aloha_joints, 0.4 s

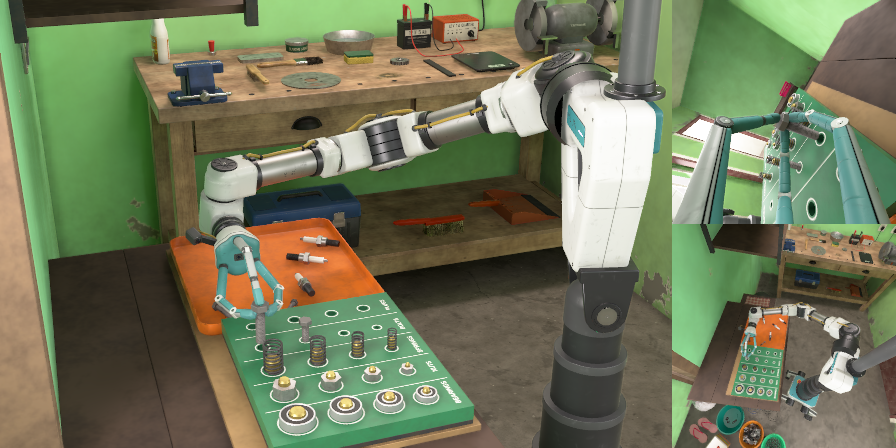R joints 63 29 -65 74 144 -71 97, 556 99 119, -33 93 -14, 1 -15 -99, 14, tips 0 -12 199, 12 7 199, -12 8 199. Torso joints 358. Base. Camera 401 1334 825, 3 -91 -41, -100 -3 -1
[1.106, 0.504, -1.136, 1.285, 2.509, -1.245, 1.694, 0.08, 0.000, -0.012, 0.199, 0.012, 0.007, 0.199, -0.012, 0.008, 0.199, 0.358, 0.000, 0.000, 0.000]

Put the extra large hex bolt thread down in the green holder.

[1.050, 0.477, -1.076, 1.252, 2.464, -1.283, 1.694, 0.00, 0.000, -0.007, 0.197, -0.004, 0.000, 0.193, 0.003, 0.003, 0.193, 0.358, 0.000, 0.000, 0.000]
